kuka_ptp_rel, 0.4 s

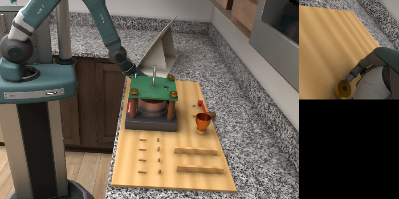R joints -89 29 127 -14 0, 56 488 942, 0 0 -100, 2 100 0, 23, tips 15 20 124, 15 73 125, 6 43 74. Torso joints 700. Base. Camera 1142 134 1556, -82 30 -49, 31 95 8

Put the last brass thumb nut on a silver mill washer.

PTP_REL {A1 -0.18, A2 -0.17, A3 0.10, A4 0.05, A5 0.14}
GRIP(17.3)
SET_thumb({thumb_x -0.2, thumb_y 4.1, thumb_z 0.0})
SET_index({index_x 0.0, index_y -4.0, index_z 0.0})
